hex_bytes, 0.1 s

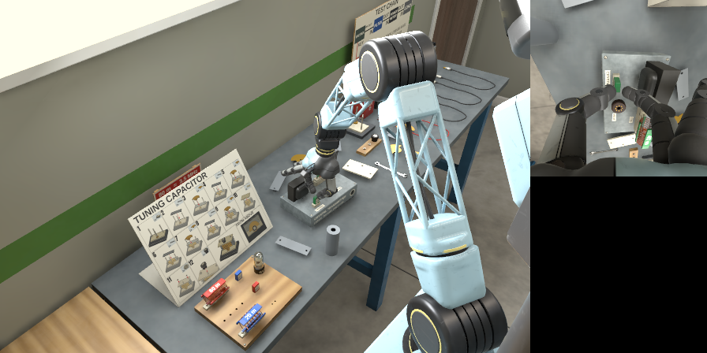R 145 977 1132, -8 99 9, -68 -12 72, 9, tips 0 -16 174, 30 126 156, 0 16 176, -30 126 156. Base. Camera 1095, -2 63 78, 100 3 0

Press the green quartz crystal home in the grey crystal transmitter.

8028027EA800800800ED38007E68098007F080E80080380D8007EF80A800800800
